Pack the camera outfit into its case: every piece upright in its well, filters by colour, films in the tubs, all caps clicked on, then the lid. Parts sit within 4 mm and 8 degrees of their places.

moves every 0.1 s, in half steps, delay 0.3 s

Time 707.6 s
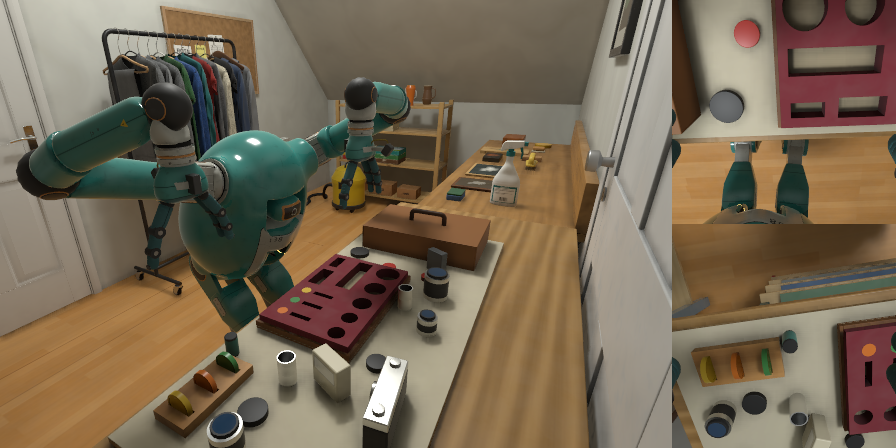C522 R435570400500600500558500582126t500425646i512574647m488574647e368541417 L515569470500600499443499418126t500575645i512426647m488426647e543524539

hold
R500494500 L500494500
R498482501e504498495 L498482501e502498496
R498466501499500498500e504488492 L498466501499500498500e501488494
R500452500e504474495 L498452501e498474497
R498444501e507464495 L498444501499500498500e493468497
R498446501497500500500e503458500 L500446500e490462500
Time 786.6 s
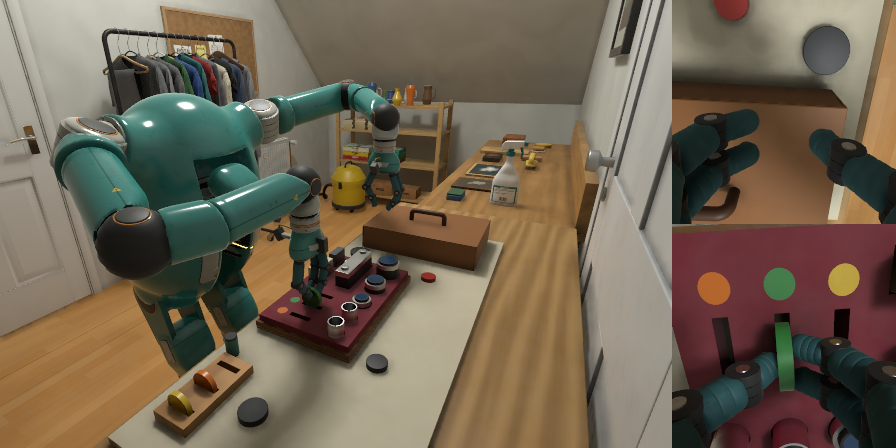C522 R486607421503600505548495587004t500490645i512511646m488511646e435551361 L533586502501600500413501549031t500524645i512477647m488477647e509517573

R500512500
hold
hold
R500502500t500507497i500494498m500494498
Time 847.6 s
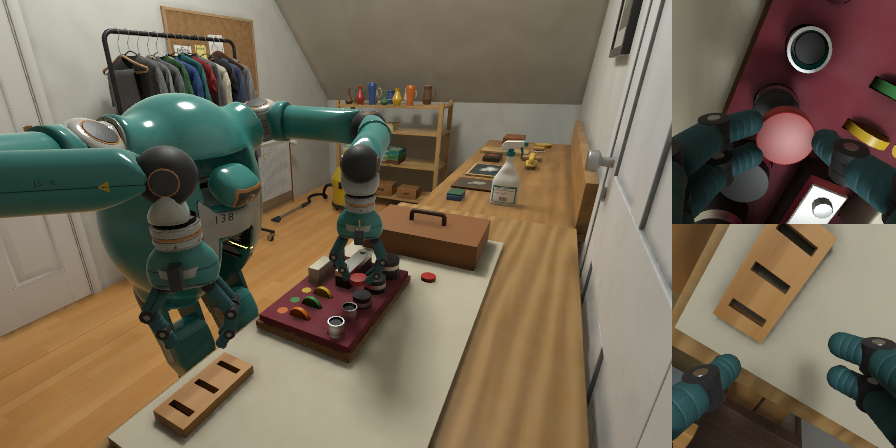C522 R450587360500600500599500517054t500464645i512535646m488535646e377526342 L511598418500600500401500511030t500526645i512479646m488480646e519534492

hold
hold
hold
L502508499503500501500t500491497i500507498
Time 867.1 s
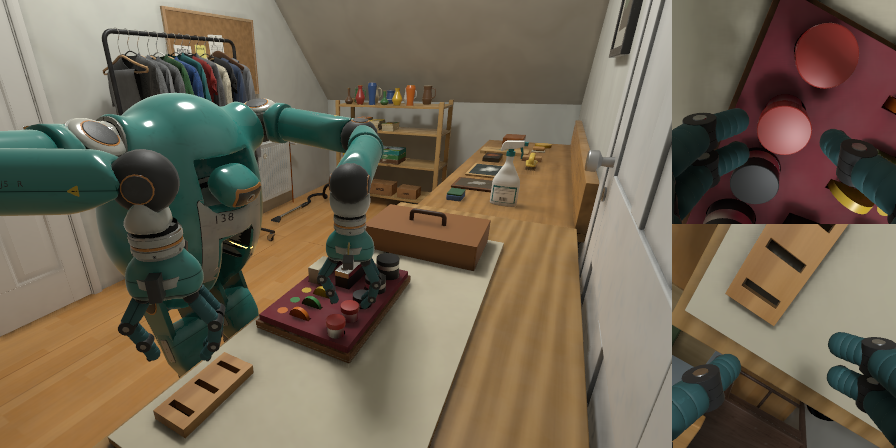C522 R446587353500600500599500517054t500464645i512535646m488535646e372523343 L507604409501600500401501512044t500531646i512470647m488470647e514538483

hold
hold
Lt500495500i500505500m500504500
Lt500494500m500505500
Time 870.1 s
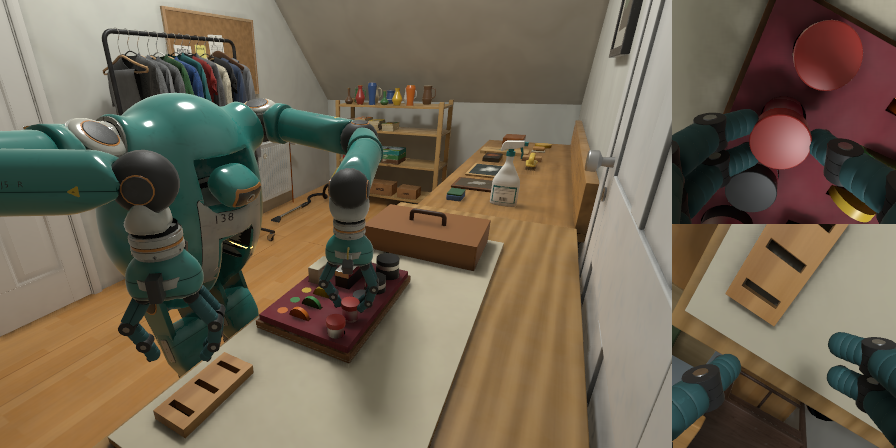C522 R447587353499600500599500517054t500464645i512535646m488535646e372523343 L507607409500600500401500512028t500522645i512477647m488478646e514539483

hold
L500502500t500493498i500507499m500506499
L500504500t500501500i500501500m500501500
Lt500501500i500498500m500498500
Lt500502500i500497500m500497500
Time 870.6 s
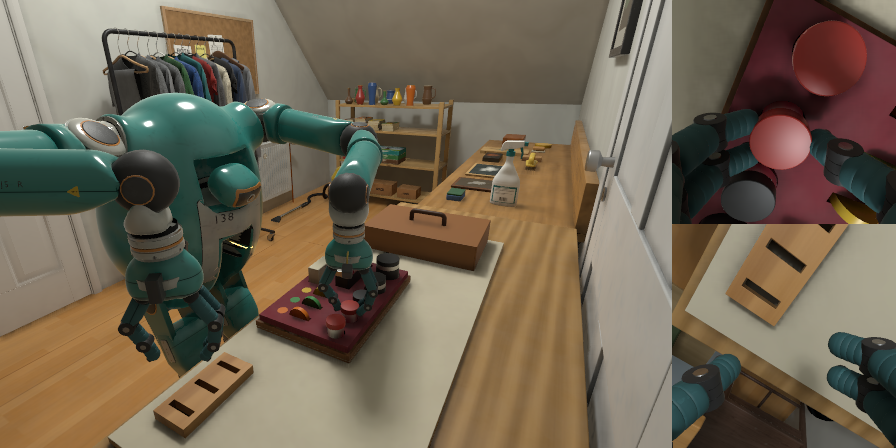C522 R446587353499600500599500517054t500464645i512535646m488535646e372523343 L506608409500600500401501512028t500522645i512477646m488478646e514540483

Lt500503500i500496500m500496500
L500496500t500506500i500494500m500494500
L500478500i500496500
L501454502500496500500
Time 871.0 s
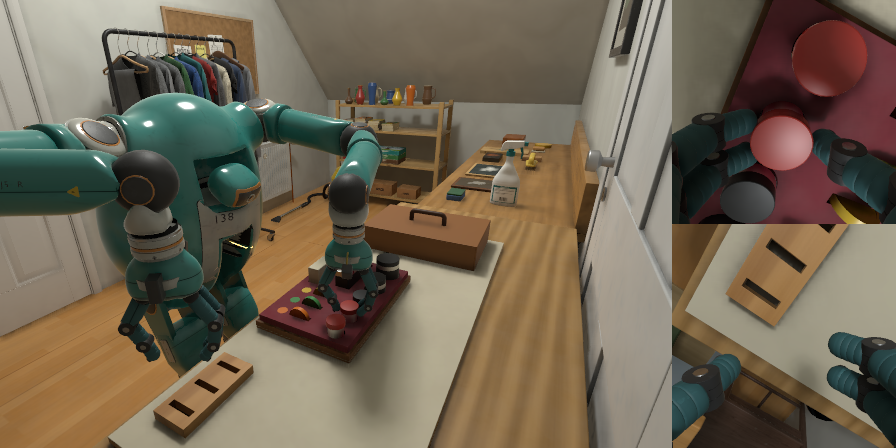C522 R446587353499600500599500517054t500464645i512535646m488535646e372523343 L506608409500600500401501512032t500525645i512475647m488476646e514540483

L506430510500490500500
L513414523500484500500
L528412546500476500500
L544424569501472502500
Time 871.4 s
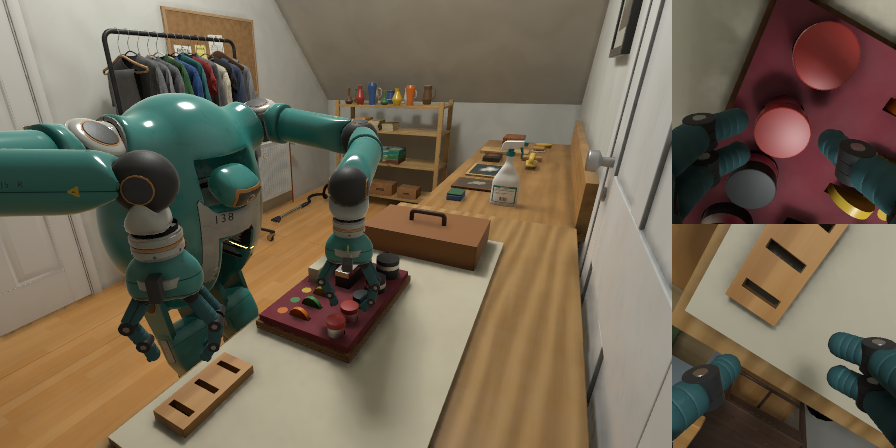C522 R447587353499600500599500517054t500464645i512535646m488535646e372523343 L507603409501600500401501510043t500530646i512470647m488471646e514537483

L554446587501472502500
L557466596501470502500
L559484600500468500500
L563494602500468500500
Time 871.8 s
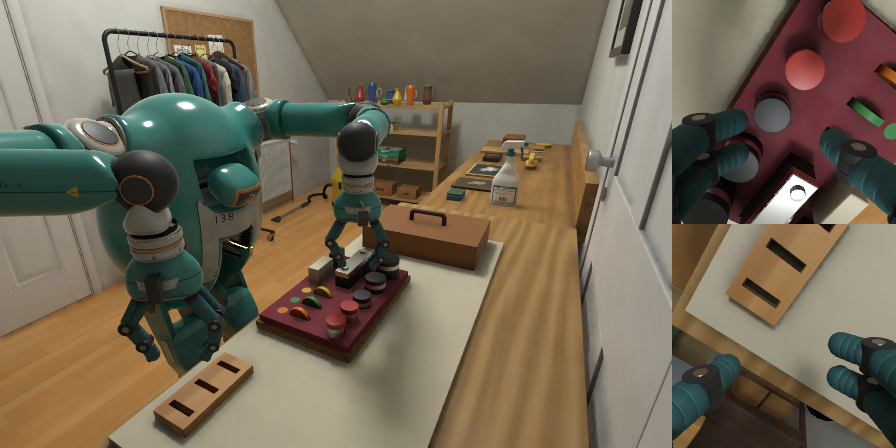C522 R446587353500600501599500517054t500464645i512535646m488535646e372523343 L512585419501600499400500494044t500531646i512470647m488470646e520527494

L563498602501468502500
L563500602503466501500
L563500602503464501500e496488594
L563500602500466500500e490486591
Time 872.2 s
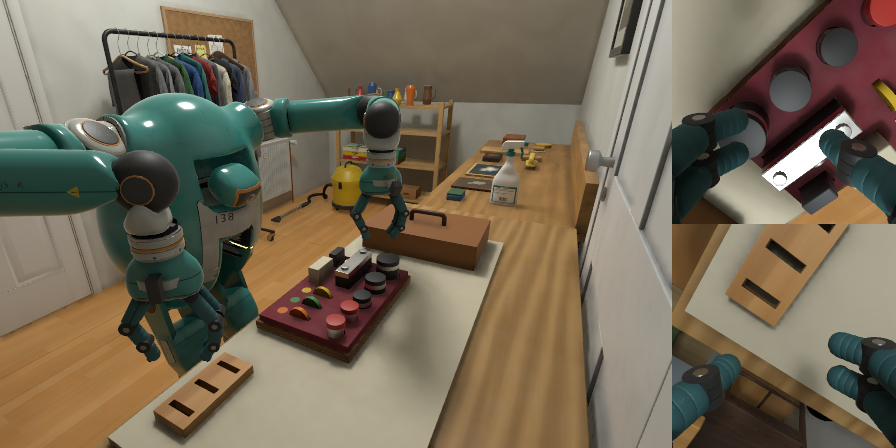C522 R446587353500600501599500517054t500464645i512535646m488535646e372523343 L526580440501600498404500471044t500531646i512470647m488470646e526524516

L561502603500466500500
L561500603502466499500
L563502602503468501500
L563500602500468500500
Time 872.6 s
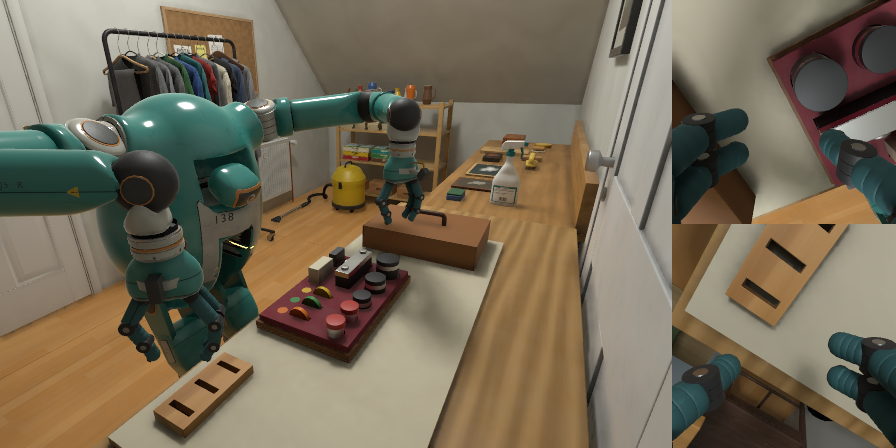C522 R447587353500600501599500517054t500464645i512535646m488535646e372523343 L540580464500600499416500446044t500531646i512470647m488470646e525523538

L563500602500470500500
L562500601500472500500
L557500596502474499500
L550500584502478499500
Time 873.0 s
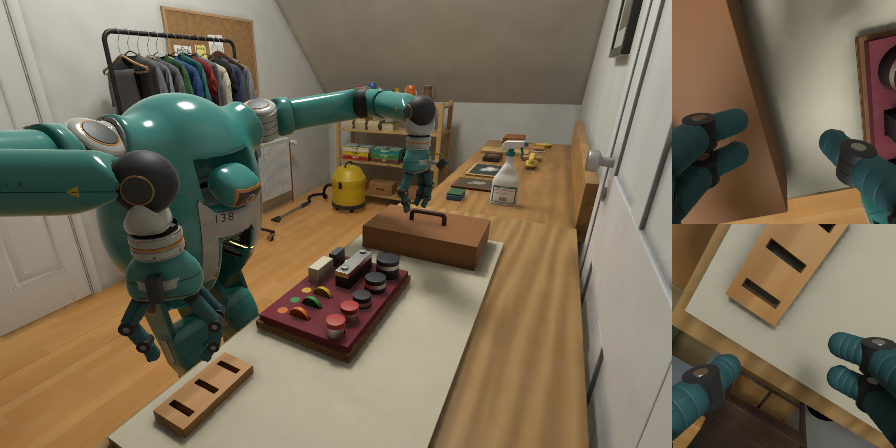C522 R447588353499600501599500517054t500464645i512535646m488535646e372523343 L553580487500600499432500427044t500531646i512470647m488470646e520521554

L540500567502484499500
L528500546500490500500
L516500523
hold
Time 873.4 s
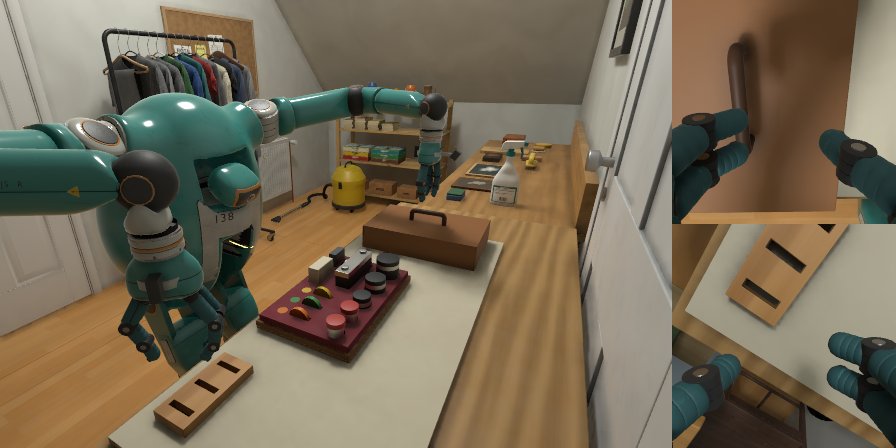C522 R446587353500600500599500517054t500464645i512535646m488535646e372523343 L565580508500600499447500415044t500531646i512470647m488470646e516520564

L500500500502500499500
hold
L497504499t500496500i500505500m500504500
L497522502t500495500m500505500e499498503
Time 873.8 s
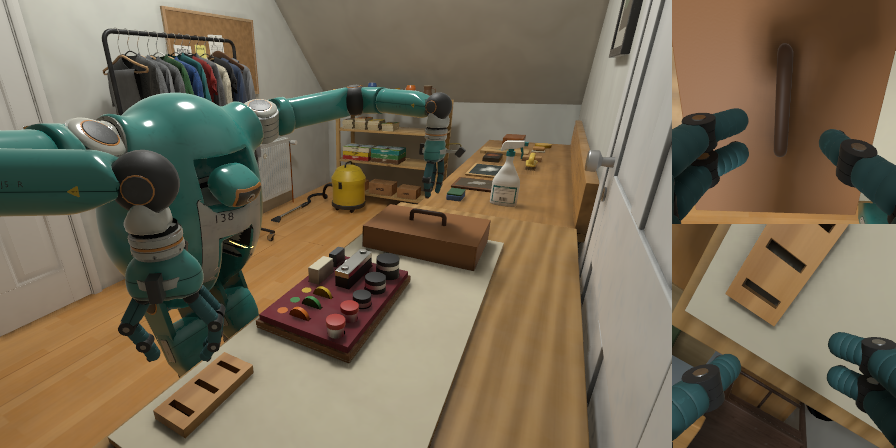C522 R446587353499600500599500517054t500464645i512535646m488535646e372523343 L570580514500600499451499413044t500531646i512470647m488470646e515520566

L497542506t500495500i500505500
L498556505t500495500i500505500m500505500
L499560503t500495500i500505500m500505500
L499552498
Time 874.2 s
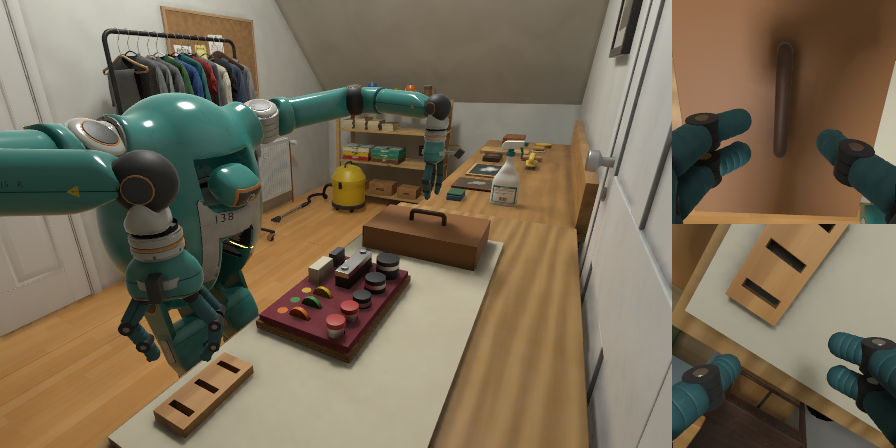C522 R447587353499600500599500517054t500464645i512535646m488535646e372523343 L569582514501600500451500413038t500528646i512473647m488473646e515520566

L500536500t500496499i500503499
L500518500t500499500i500501500
Lm500501500
hold
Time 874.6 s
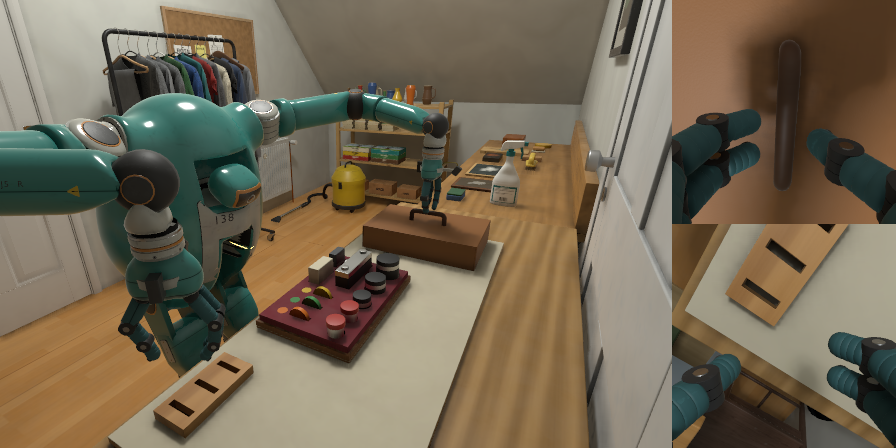C522 R447587353500600500599500517054t500464645i512535646m488535646e372523343 L569595515500600500451500413027t500522646i512478647m488478646e515524566

hold
L500500500t500495500i500505500m500504500
L500502500
Lt500495500i500505500m500504500
Lt500495500i500505500m500504500
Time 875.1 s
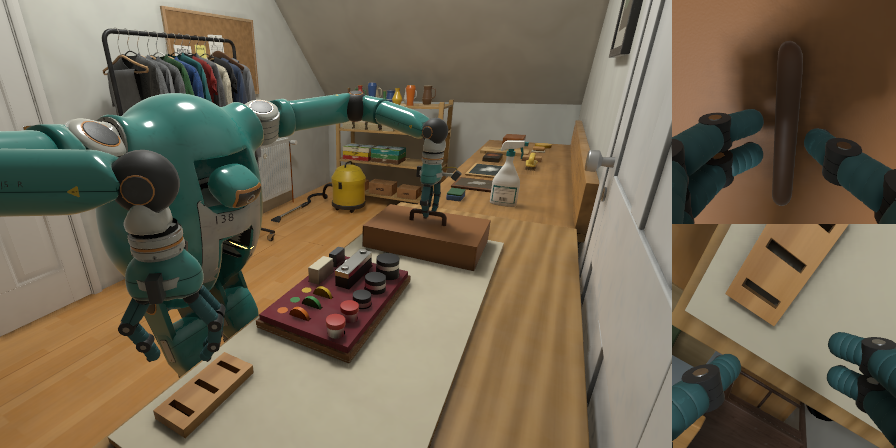C522 R446587353499600500599500517054t500464645i512535646m488535646e372523343 L569597515501600500451500413025t500521645i512479647m488480646e515525566

Lt500495500i500505500m500504500
Lt500500499i500505500m500504500
Lt500501500i500505500m500504500
Li500501499m500505500
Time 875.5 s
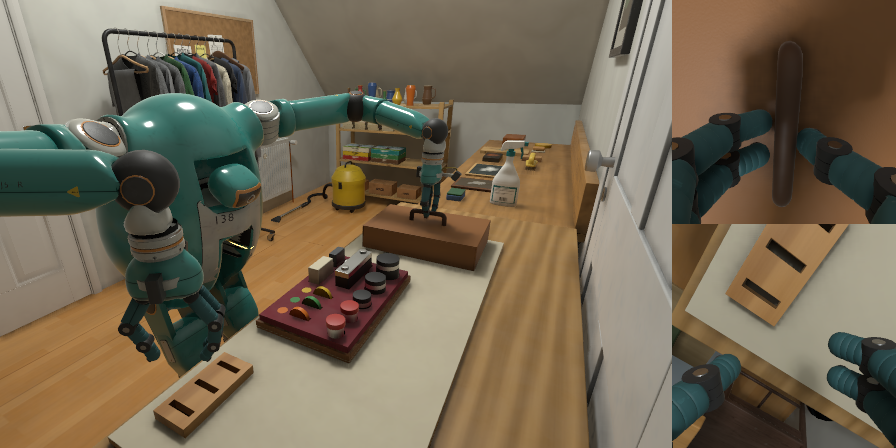C522 R446587353499600500599500517054t500464645i512535646m488535646e372523343 L569597515501600500451500413014t500516646i512485647m488484646e515525566

Lm500502500
L499496498500498500500t500488495i500510496m500507497
L499480498500496500500t500476488i500519492m500516492
L498460497500492500500t500469481i500526487m500523487
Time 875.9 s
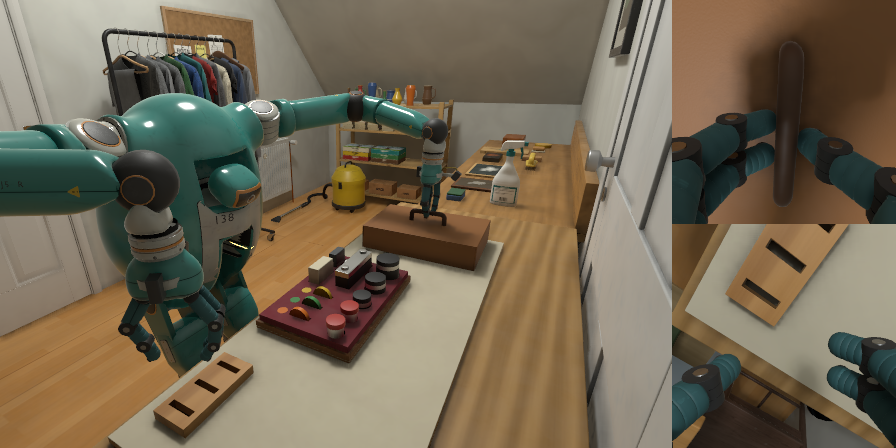C522 R447587353499600500599500517054t500464645i512535646m488535646e372523343 L569597515501600500451500413012t500517646i512488647m488488647e515525566

L495438491499484498500t500470482i500524488
L486426483500478500500i500524488
L474424471500472500500
L465432458500470500500t500471483
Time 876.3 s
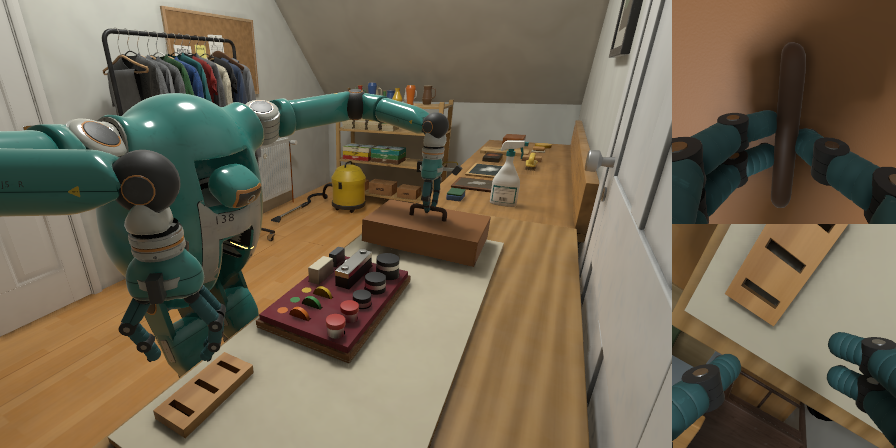C522 R447587353499600500599500517054t500464645i512535646m488535646e372523343 L569591514501600500456500410008t500514645i512489646m488489646e515524566

L457448449501468502500
L454462443501468502500
L453474442500468500500
L453480442500468500500e510488476
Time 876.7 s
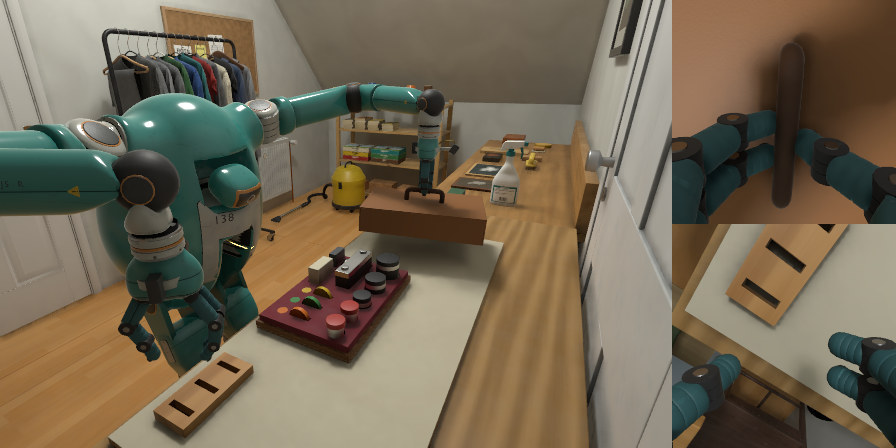C522 R447587353499600500599500517054t500464645i512535646m488535646e372523343 L562576507501600500476500403007t500514644i512489646m488489646e514519566

L451488443500468500500e510490473
L451492443498468501500e512494473
L452498444498468501500
L455500445501468502500
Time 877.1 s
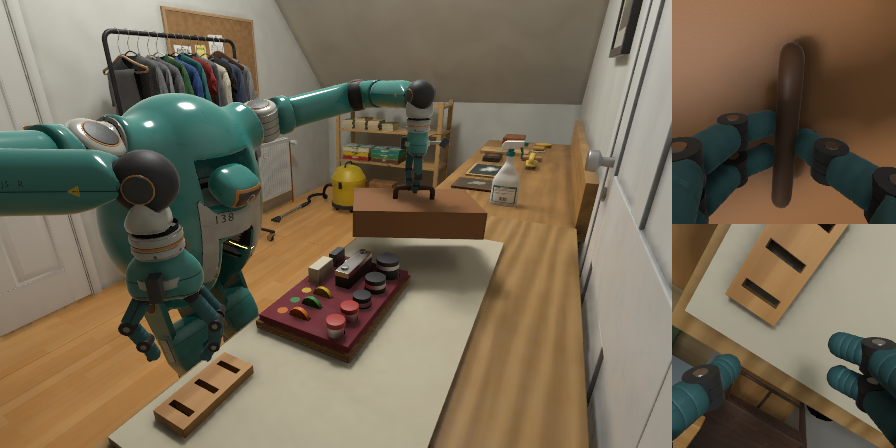C522 R447587353499600500599500517054t500464645i512535646m488535646e372523343 L552571494501600500500500400007t500514644i512489646m488489646e516516561

L454494443500470500500
L452496444500470500500
L452498444498468501500
L455498445498468501500
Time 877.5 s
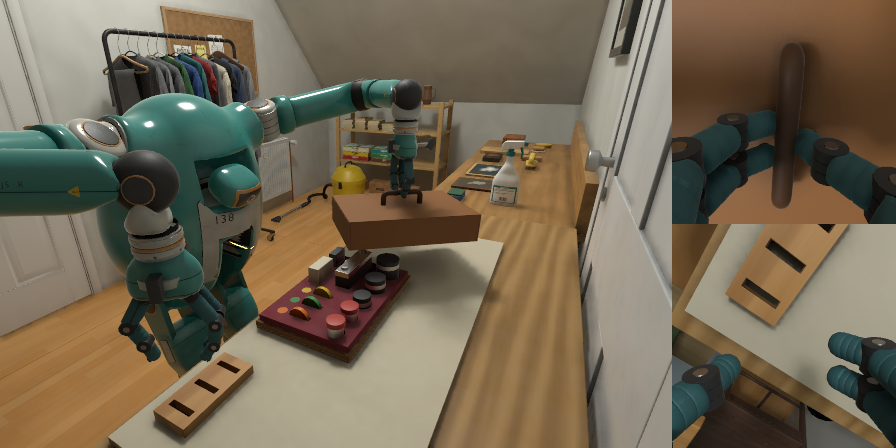C522 R447587353499600500599500517054t500464645i512535646m488535646e372523343 L542571482501600500524500403007t500514644i512489646m488489646e519516554

L454498443500468500500
L452498444500468500500
L451498443500468500500e508492445
L450498441500468500500e506492441
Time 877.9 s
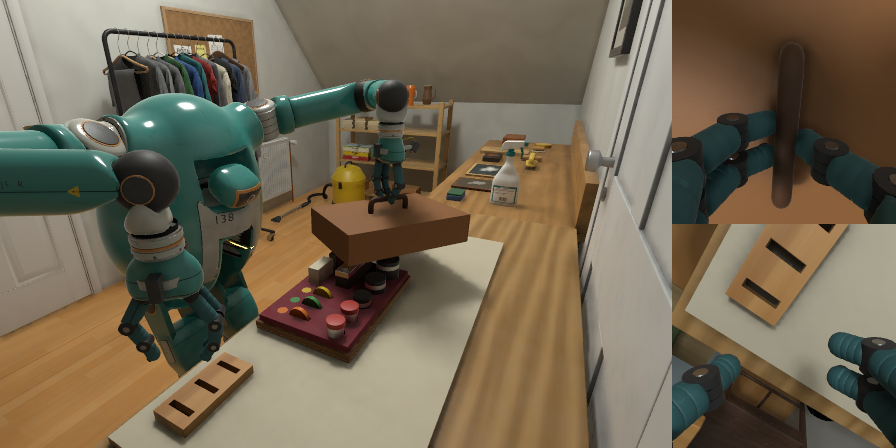C522 R447587353499600500599501517054t500464645i512535646m488535646e372523343 L531571469501600499546499411007t500514644i512489646m488489646e523516545

L449496439498468501500e504494438
L448498437498468501500e501496433
L446498434500468500500e500496427
L443498431500470500500e494494421
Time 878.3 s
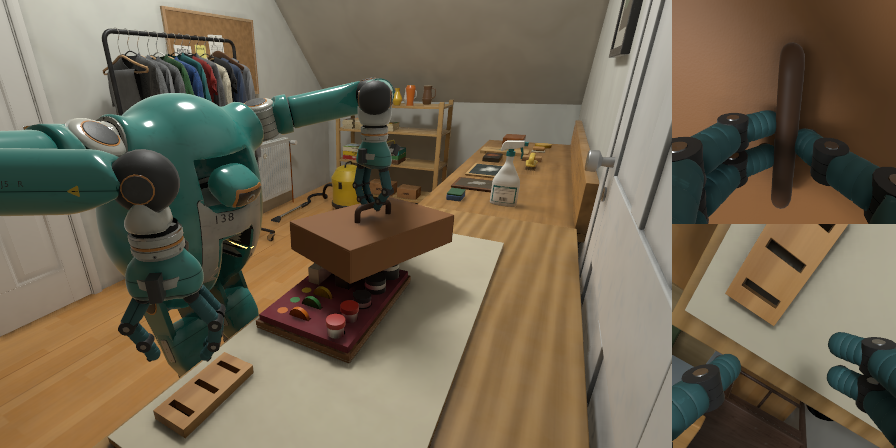C522 R447587353499600500599500517054t500464645i512535646m488535646e372523343 L520571456501600499566499425007t500514644i512489646m488489646e524515533

L440508431501470502500e491500420
L445516435498472501500e488504426
L466544460500484500500e494520453
L489560485
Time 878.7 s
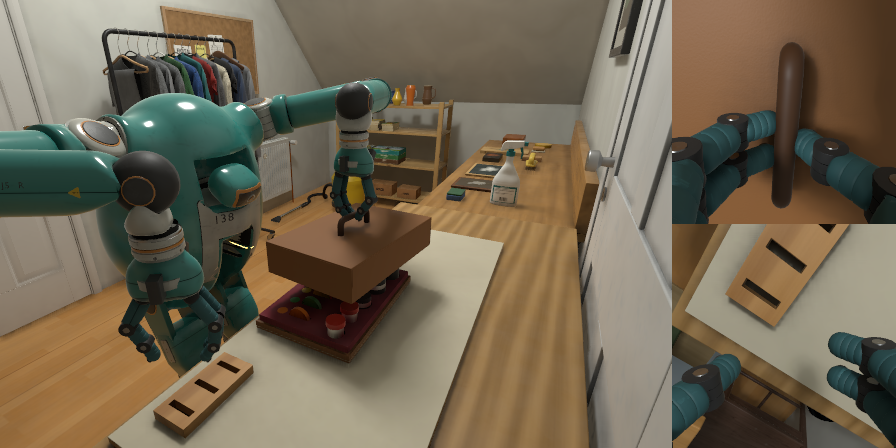C522 R447587353499600500599501517054t500464645i512535646m488535646e372524343 L508572441500600500582499442007t500514644i512489646m488489646e524515517

L501558502
L502542503498500501500
L500520500
hold
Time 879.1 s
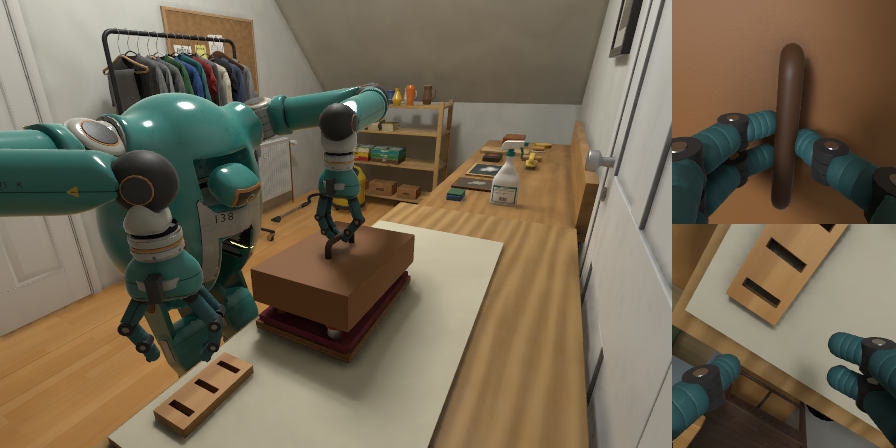C522 R446587353499600500599500517054t500464645i512535646m488535646e372523343 L502582434500600500587500451007t500514644i512489646m488489646e523518506

hold
hold
L498504501504498500500
L498512501507496501500
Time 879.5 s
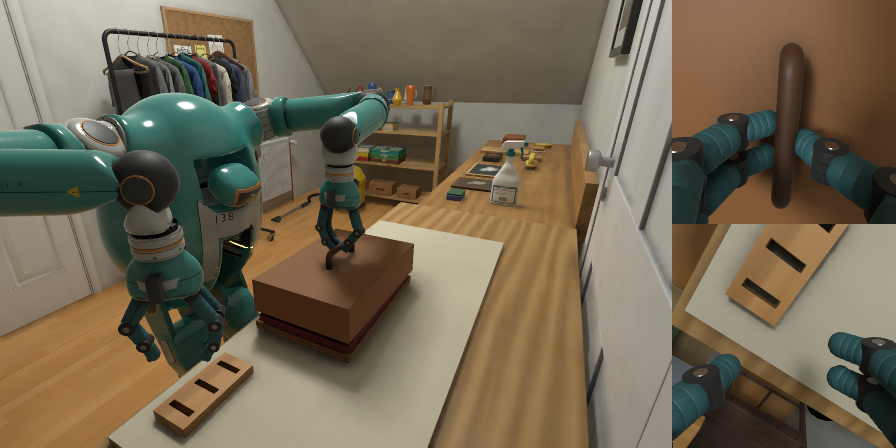C522 R447587353499600500599500517054t500464645i512535646m488535646e372523343 L502586434500600499587500451007t500514644i512489646m488489646e523522506

L499516498504498500500
L499514498
L498508501
hold
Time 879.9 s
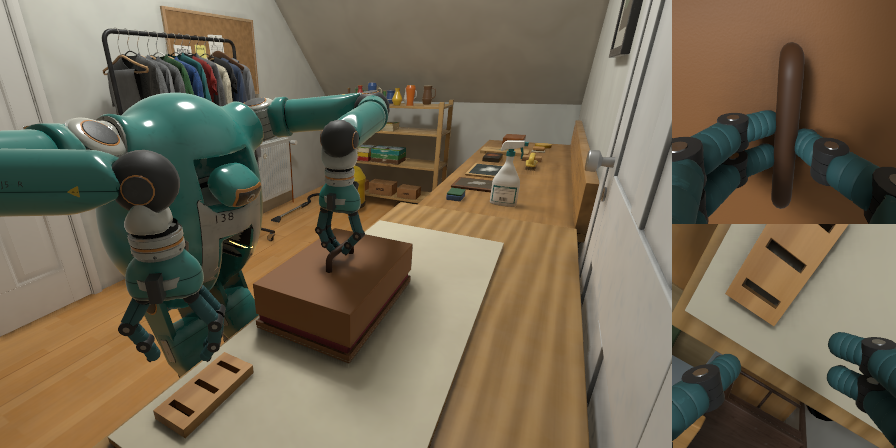C522 R447587353499600500599501517054t500464645i512535646m488535646e372523343 L502589434500600503588502452007t500514644i512489646m488489646e523522504

hold
hold
L502504499
L500510500
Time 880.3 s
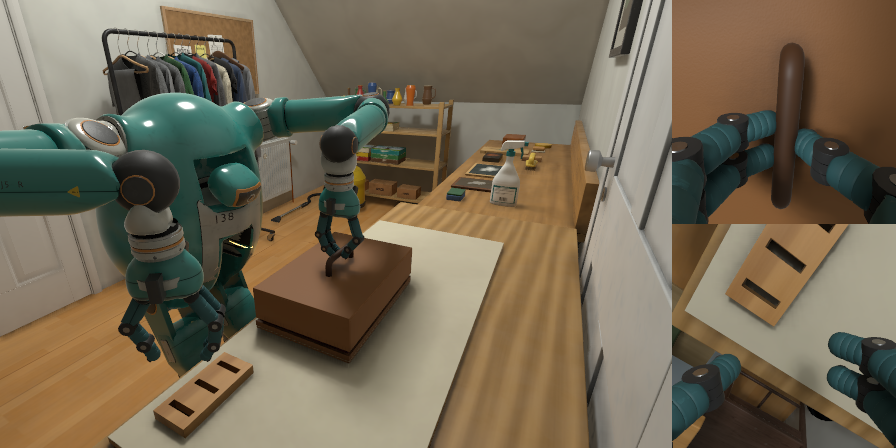C522 R447587353499600500599500517054t500464645i512535646m488535646e372523343 L502590434500600503588501452007t500514644i512489646m488489646e523524504

hold
L500500500
hold
hold
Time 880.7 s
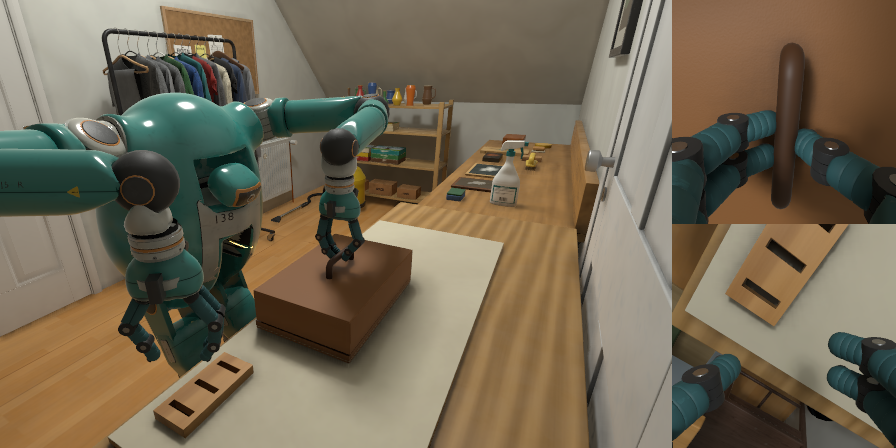C522 R447587353499600500599501517054t500464645i512535646m488535646e372523343 L502592434500600503588501452007t500514644i512489646m488489646e523525504

L500500500t500478489i500519492m500518492
L500502500t500492497i500507498m500506498
Lt500501500i500499500m500499500
Lt500502500i500498500m500498500
Lt500503500i500497500m500497500
L498498501t500504500i500496500m500496500
L498482501t500513500i500486499m500487500
L500462500t500517500i500481499m500482500
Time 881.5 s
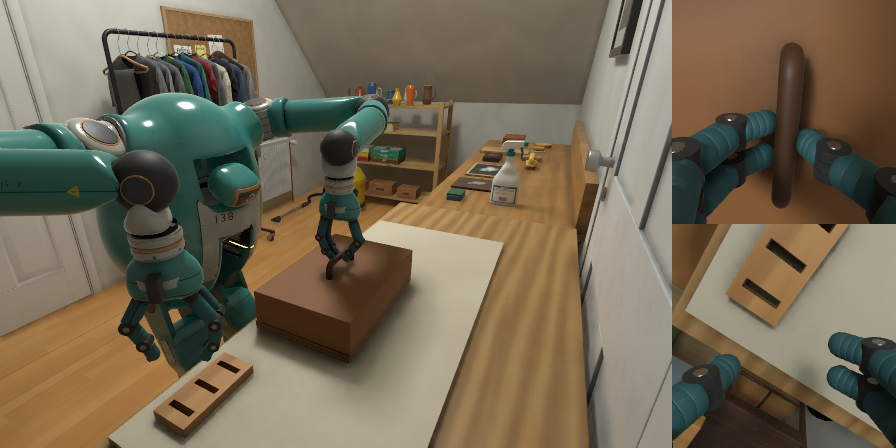C522 R446587353499600500599500517054t500464645i512535646m488535646e372523343 L502592434500600502588501452012t500516645i512487647m488487646e523525504

L502444499t500513500i500484500
L500430500
L500424500m500496500
L500428500503500501500
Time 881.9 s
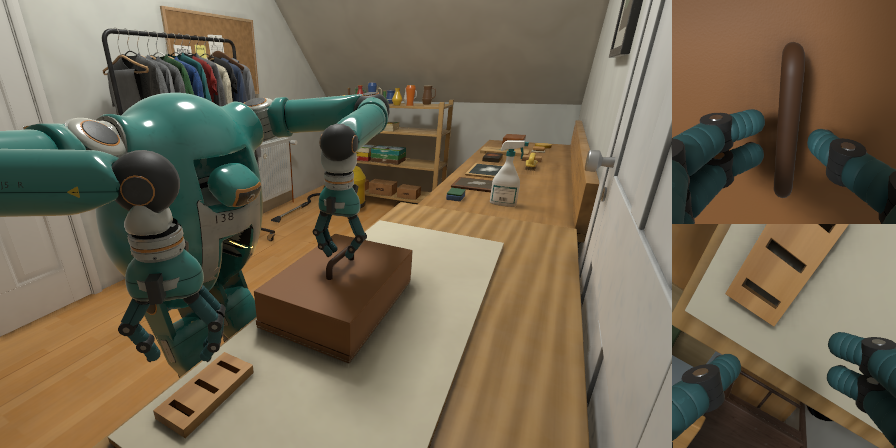C522 R447587353499600501599500517054t500464645i512535646m488535646e372523343 L502588434500600502588501452033t500527645i512477646m488477646e523523504

L500442500
L502458499
L500478500
hold
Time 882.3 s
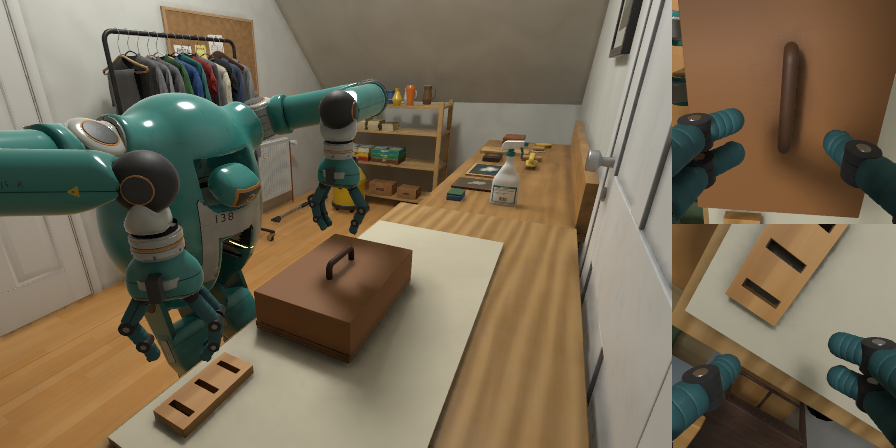C522 R446587353499600500599500517054t500464645i512535646m488535646e372523343 L502573434500600503588502452049t500533645i512467647m488468646e522515504

hold
hold
hold
hold
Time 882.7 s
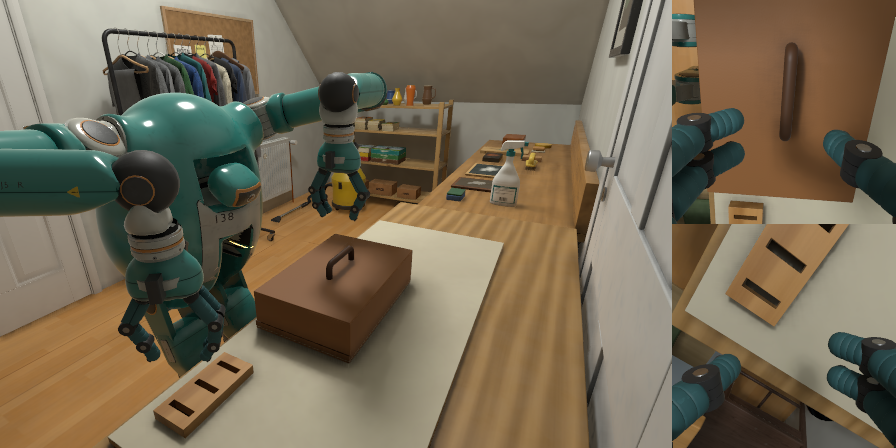C522 R446587353499600501599501517054t500464645i512535646m488535646e372523343 L502567434500600503588502452049t500533645i512467647m488467646e521512504

hold
hold
hold
hold
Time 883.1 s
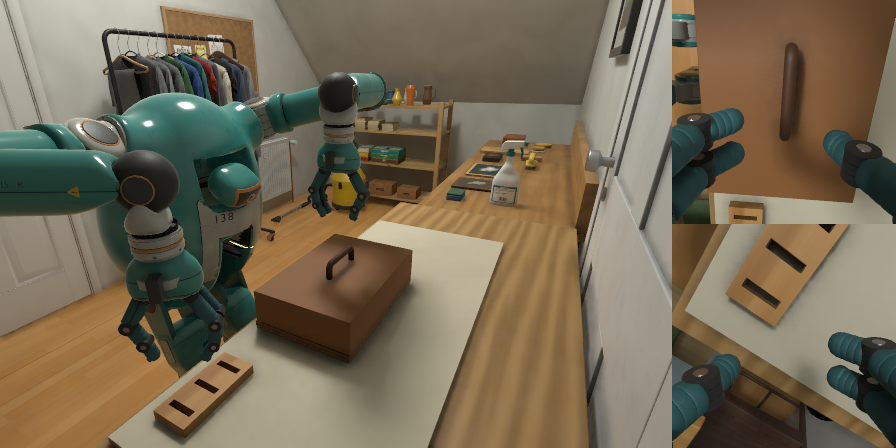C522 R446587353499600500599500517054t500464645i512535646m488535646e372523343 L502567434500600503588502452049t500533645i512467647m488467646e521512504

hold
hold
hold
hold
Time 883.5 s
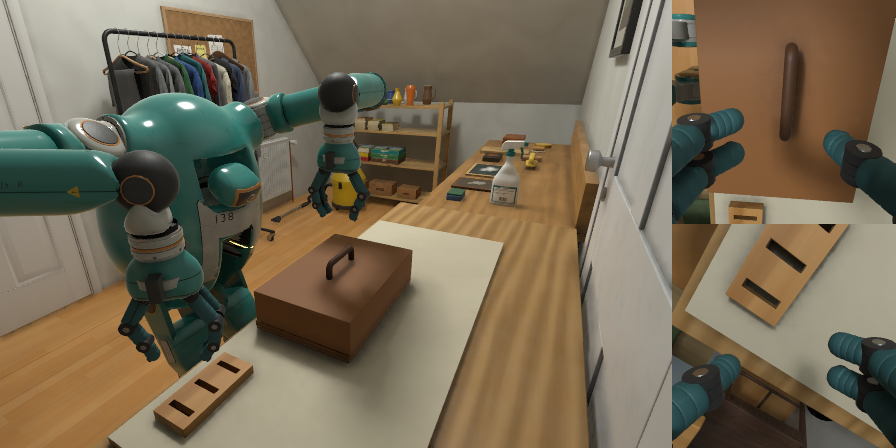C522 R446587353499600500599500517054t500464645i512535646m488535646e372523343 L502567434500600503588502452049t500533645i512467647m488467646e521512504

done
